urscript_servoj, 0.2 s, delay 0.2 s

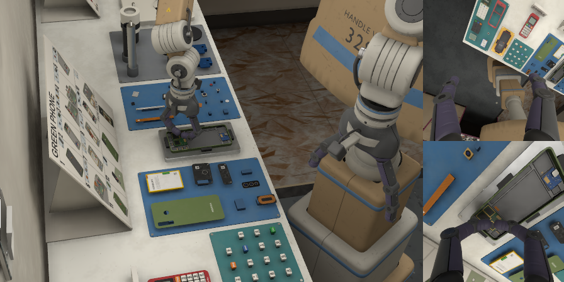R joints 55 68 -100 106 -50 -23 15, 234 -419 27, 0 0 -100, -27 96 0, 3, tips 0 -11 131, 0 8 131. L joints 129 11 -107 90 -82 38 -104, 386 136 416, 0 0 -100, 0 -100 0, 126, tips 0 75 146, 0 -74 147. Torso joints 596. Base. Camera 1002 404 1096, -53 -49 -69, -72 69 6
servoj([0.9568, 1.1937, -1.7518, 1.8577, -0.8692, -0.4075, 0.2617]) # right
rq_move(249) # right
set_thumb([0.000, -0.011, 0.131]) # right
set_index([0.000, 0.008, 0.131]) # right
servoj([2.2531, 0.1867, -1.8688, 1.5647, -1.4255, 0.6625, -1.8166]) # left
rq_move(0) # left
set_thumb([0.000, 0.075, 0.146]) # left
set_index([0.000, -0.074, 0.147]) # left
set_torso([0.596])
set_base([0.000, 0.000, 0.0000])

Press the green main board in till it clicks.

servoj([0.9522, 1.1861, -1.7526, 1.8456, -0.8627, -0.4056, 0.2570]) # right
rq_move(254) # right
set_thumb([0.000, -0.008, 0.129]) # right
set_index([0.000, 0.003, 0.129]) # right
set_base([0.000, 0.000, 0.0003])
